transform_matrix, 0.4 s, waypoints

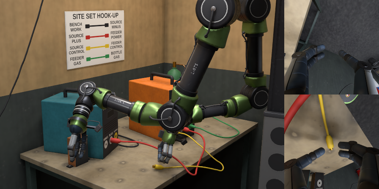R 381 -12 41, 21 29 -93, -62 77 11, 30, tips 0 -24 129, 12 23 130, -12 23 130. L 545 363 173, 5 17 -98, -28 95 15, 35, tips 0 26 145, 12 -25 146, -12 -26 147. Base. Camera -267 1376 712, 46 -86 -24, -88 -47 0
right matrix: -0.754 -0.624 0.205 0.381 -0.560 0.774 0.294 -0.012 -0.343 0.107 -0.933 0.041; gripper: 0.030; thumb: 0.000 -0.024 0.129; index: 0.012 0.023 0.130; middle: -0.012 0.023 0.130
left matrix: -0.958 -0.282 0.050 0.545 -0.270 0.948 0.170 0.363 -0.095 0.149 -0.984 0.173; gripper: 0.035; thumb: 0.000 0.026 0.145; index: 0.012 -0.025 0.146; middle: -0.012 -0.026 0.147
base: 0.000 0.000 0.000

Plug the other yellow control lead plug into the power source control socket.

right matrix: -0.677 -0.697 0.238 0.386 -0.593 0.708 0.384 -0.008 -0.435 0.119 -0.892 0.003; thumb: 0.000 -0.023 0.129; index: 0.012 0.022 0.130
left matrix: -0.958 -0.282 0.050 0.545 -0.270 0.948 0.170 0.363 -0.095 0.150 -0.984 0.173; gripper: 0.034; index: 0.012 -0.025 0.147; middle: -0.012 -0.025 0.147
